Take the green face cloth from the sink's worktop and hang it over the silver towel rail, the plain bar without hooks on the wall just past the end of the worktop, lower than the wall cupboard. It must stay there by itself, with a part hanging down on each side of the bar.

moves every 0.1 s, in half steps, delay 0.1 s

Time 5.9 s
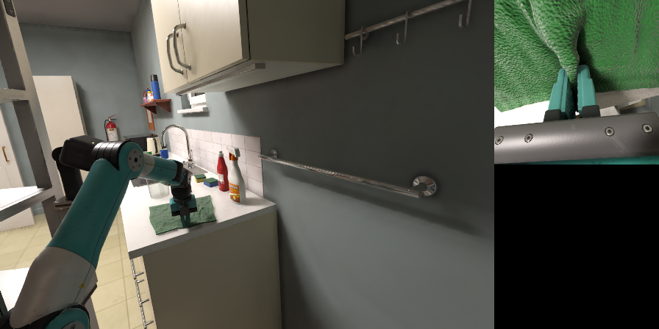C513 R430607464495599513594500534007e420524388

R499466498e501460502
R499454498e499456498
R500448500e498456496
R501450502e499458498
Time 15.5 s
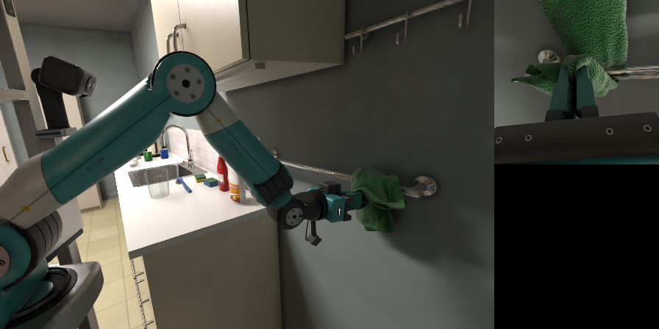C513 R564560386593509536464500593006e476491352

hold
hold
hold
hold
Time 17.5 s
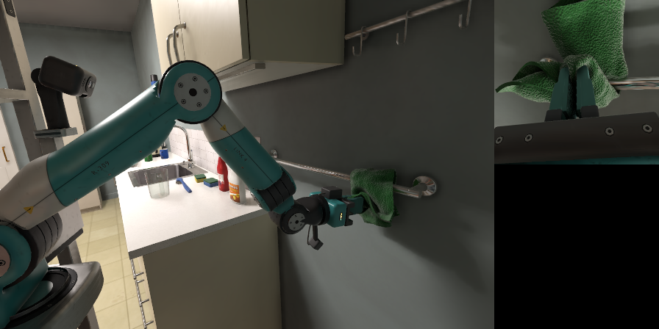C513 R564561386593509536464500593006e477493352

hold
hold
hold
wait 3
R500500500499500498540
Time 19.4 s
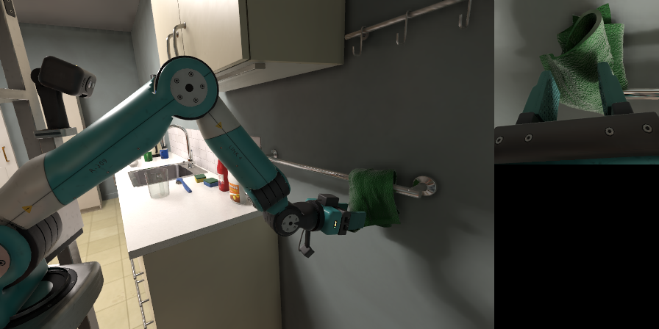C513 R559570382591526533466500594047e475490352

R467542480492504526500
R464542477491504524500
R455544472490504526500
R447544469491502528500
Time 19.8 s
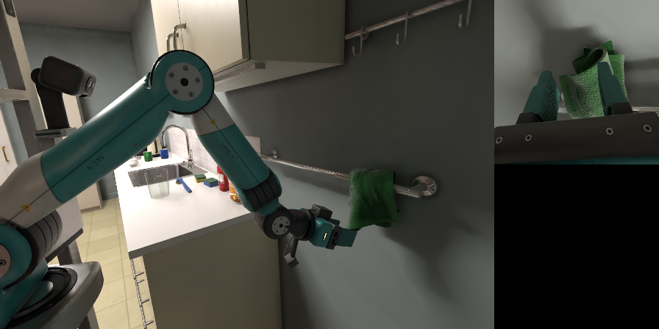C513 R551579377585545528469500595047e474488351

R448538471492500526500
R455532472494500520500
R470520482496500515500
R488508492
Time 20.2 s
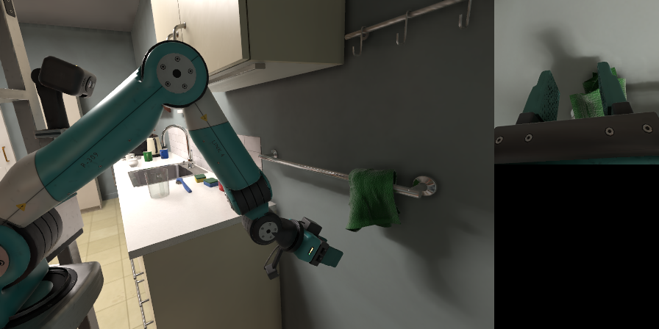C513 R541586372577558525469500595047e472486349

hold
hold
hold
hold
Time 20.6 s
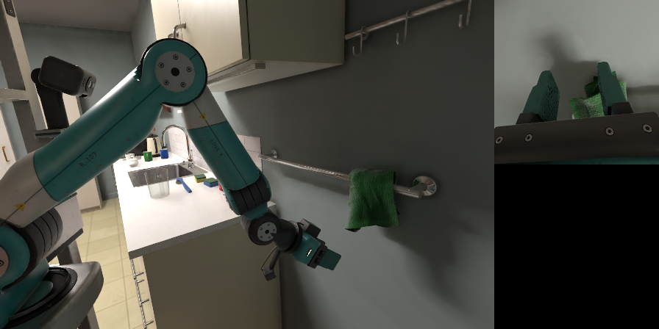C513 R541586371577559525469500595047e472485349

hold
hold
hold
hold
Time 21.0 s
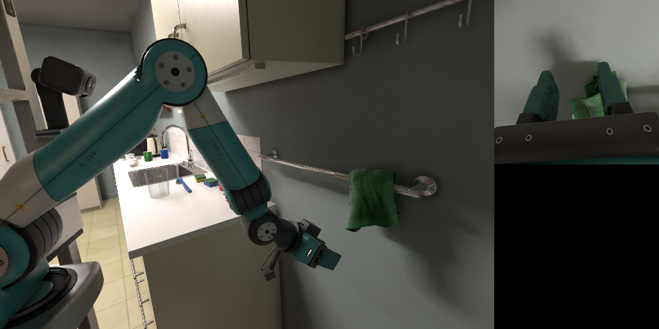C513 R541586371577559525469500595047e472485349

hold
hold
hold
hold
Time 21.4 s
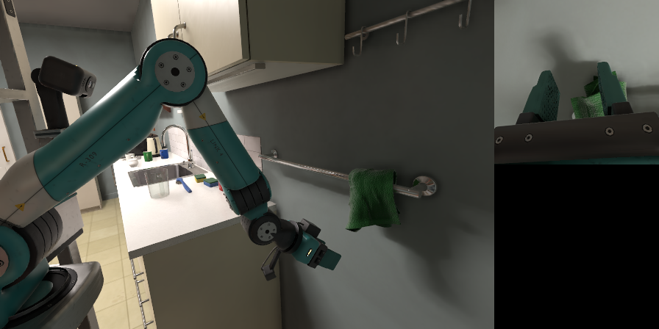C513 R541586371577559525469500595047e472485349

hold
hold
hold
hold
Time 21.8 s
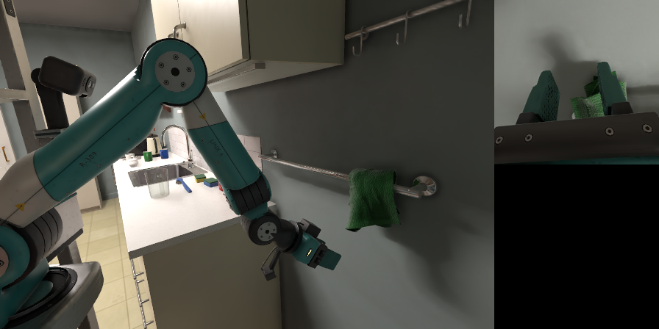C513 R541586371577559525469500595047e472485349

done
